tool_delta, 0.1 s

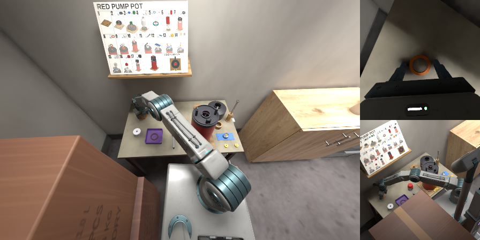R -312 797 622, -15 97 18, 78 0 63, 72. Base. Head 2 54. Camera 1512, 0 81 58, 100 0 0

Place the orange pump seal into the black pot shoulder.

R499500500500500500477
